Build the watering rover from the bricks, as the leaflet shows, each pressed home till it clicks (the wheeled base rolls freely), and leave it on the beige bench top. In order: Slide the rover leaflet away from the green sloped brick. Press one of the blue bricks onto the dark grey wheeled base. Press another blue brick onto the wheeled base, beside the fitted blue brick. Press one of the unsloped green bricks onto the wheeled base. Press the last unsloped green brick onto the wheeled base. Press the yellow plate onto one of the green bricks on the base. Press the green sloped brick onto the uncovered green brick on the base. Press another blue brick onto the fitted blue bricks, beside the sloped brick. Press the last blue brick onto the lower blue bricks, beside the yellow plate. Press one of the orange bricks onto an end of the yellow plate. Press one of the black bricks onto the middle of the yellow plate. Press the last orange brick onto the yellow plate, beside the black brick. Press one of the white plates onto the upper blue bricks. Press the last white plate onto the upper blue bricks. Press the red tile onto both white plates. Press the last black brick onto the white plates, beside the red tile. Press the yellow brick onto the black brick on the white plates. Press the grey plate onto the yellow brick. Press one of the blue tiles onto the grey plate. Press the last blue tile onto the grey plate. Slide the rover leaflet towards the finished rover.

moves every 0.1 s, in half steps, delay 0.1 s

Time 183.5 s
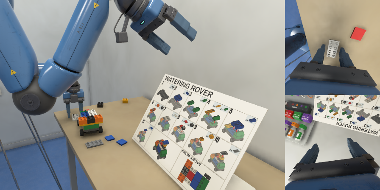C519 R525511391579558518451544575094e434543370 L419610485500600501593500536047e346541454

L500500500500500500460
L500498500500500500460
L500498500500500500470
hold
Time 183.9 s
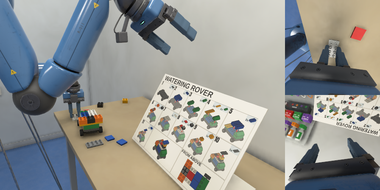C519 R525511391579558518451544575094e434543370 L419610485500600501593500536025e346540454

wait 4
L498486501
L500470500
L502448499
L503428496
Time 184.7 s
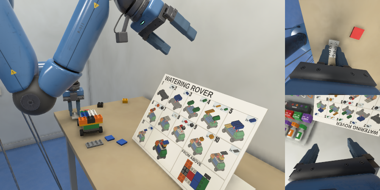C519 R525511391579558518451544575094e434543370 L419606485500600501593500536025e346540454

L510424484
L521430467
L538446447498498501500
L549466429
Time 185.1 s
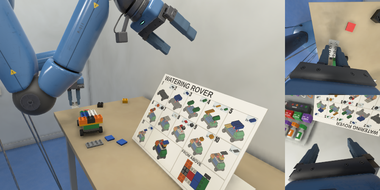C519 R525511391579558518451544575094e434543370 L422590481500600501593499536025e345541458

L555482420497498499500
L555494420497496499500
L549498429
L538500442
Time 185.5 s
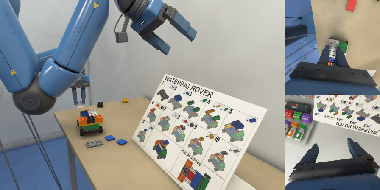C519 R525511391579558518451544575094e434543370 L433586465500600500592500538025e355544468

L526502459
L517502476500498500500
L508508489
L503510496
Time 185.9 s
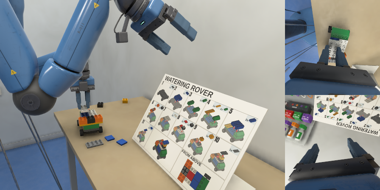C519 R525511391579558518451544575094e434543370 L439586456500600500592500539025e363546470

L500508500
hold
hold
hold
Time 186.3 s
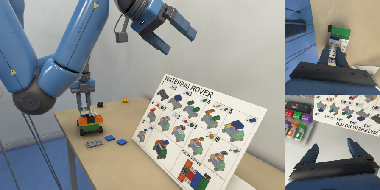C519 R525511391579558518451544575094e434543370 L440587455500600500592500539025e363546470

L498504505
L497510508500502500500
L498514505
L501512502
L502508499
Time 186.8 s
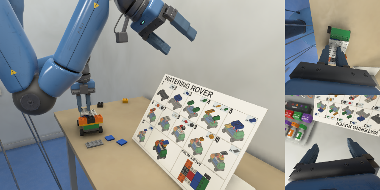C519 R525511391579558518451544575094e434543370 L439589456500600500592500538025e362545470

L502504499
L502504499
L500504500
L500502500
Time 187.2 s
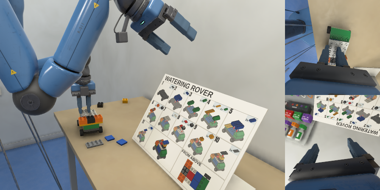C519 R525511391579558518451544575094e434543370 L440591456500600500592500538025e362545470

hold
hold
hold
L500502500500500500510
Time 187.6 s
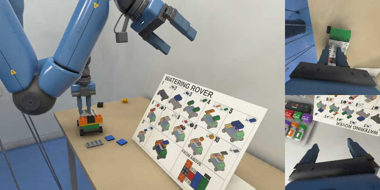C519 R525511391579558518451544575094e434543370 L440591456500600500592500538025e362545470

L500502500500500500508
L500500500
hold
L500498500
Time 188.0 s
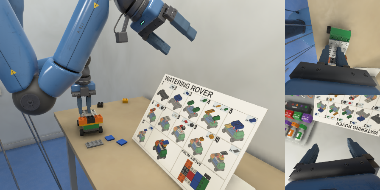C519 R525511391579558518451544575094e434543370 L440591456500600500592500538028e362545470

L498492501
L500488500
L500490500
hold
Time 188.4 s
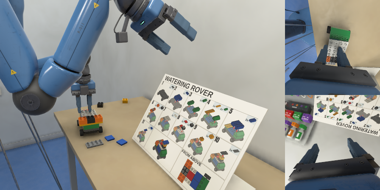C519 R525511391579558518451544575094e434543370 L440590456500600500592500538033e362545470

hold
L500500500500500500481
hold
hold
hold
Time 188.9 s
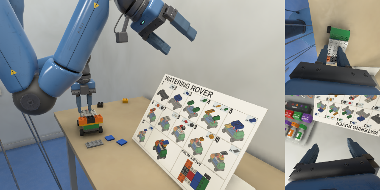C519 R525511391579558518451544575094e434543370 L440589456500600500592500538024e362546470

hold
L500504500
L500510500
L499512498
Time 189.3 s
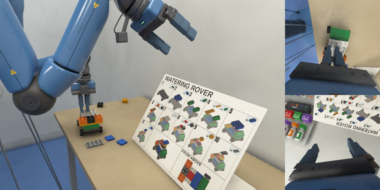C519 R525511391579558518451544575094e434543370 L440590456500600500592500538014e362546470

L500512500
L498518501
L498522501
L498522501
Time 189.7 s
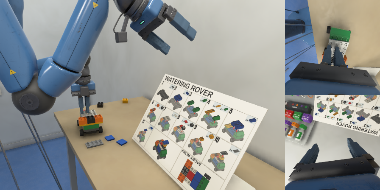C519 R525511391580558518451544575094e434542370 L440591456501600500592499538014e362545470

L499522503
L497524504
hold
hold
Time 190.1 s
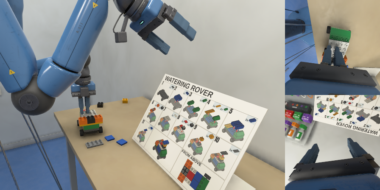C519 R525511391580558518451544576094e434543370 L440591456501600500592499538013e362545470

hold
L497510504
L497498504501498502538
L496488509500484500500
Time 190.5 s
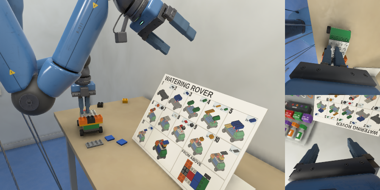C519 R525511391579558518451544575094e434543370 L440591456500600500592500538013e362546470

L496478518499468498500
L490480537500452500500
L484488556500442500500
L481496575500438500500
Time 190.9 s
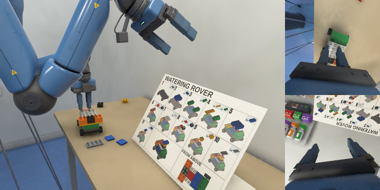C519 R525511391579558518451544575094e435543370 L439588461500600500581500559033e360545469

L478498592500436500500
L476500602501436502500
L476502605501436502500
L478504597502436499500
